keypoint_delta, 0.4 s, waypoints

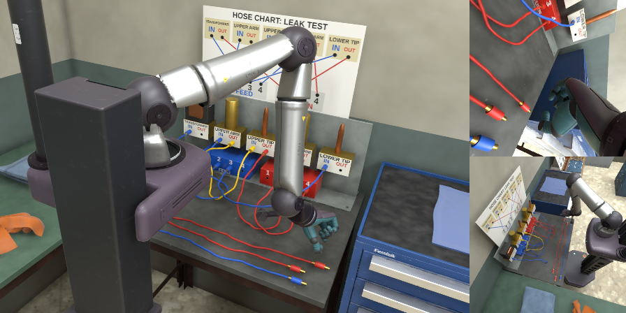R 282 729 870, 45 87 -21, 43 0 90, 15, tips 18 26 106, 17 67 108, 6 44 74, -10 40 66, -22 39 59. Base. Camera 802, 2 47 88, 100 -5 0

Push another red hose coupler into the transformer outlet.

R497529495501499504497500495t500500500i500500500m500500500r500500500l500500500 B500500500
